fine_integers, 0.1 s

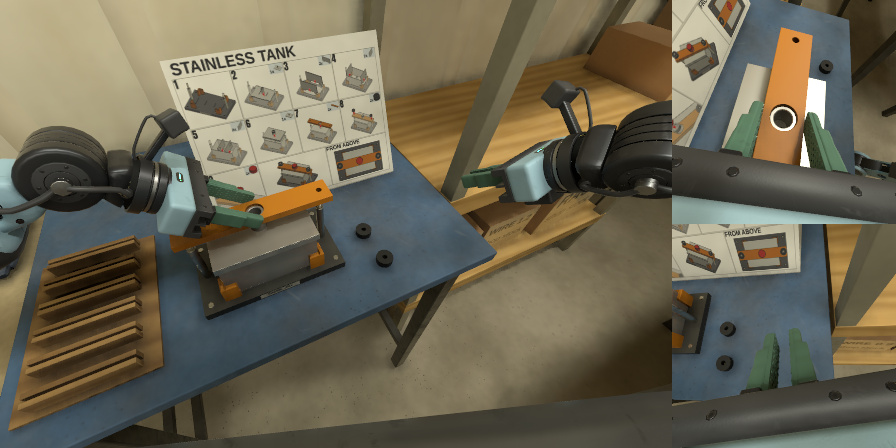R 520 -262 150, 63 37 -68, 50 -87 0, 13. L 496 98 138, 26 -73 -64, -94 -33 0, 44. Base. Head -5 50. Camera 181 -7 465, 64 -6 -77, -9 -100 0
51992,-26226,15024,-26133,-7024,-11352,1260,49561,9826,13835,20169,-14258,9509,4359,0,0,0,-887,8720

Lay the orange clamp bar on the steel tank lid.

51977,-26225,15063,-26131,-7025,-11356,1260,49560,9828,13334,20152,-14249,9533,3371,18,17,-3,-882,8721
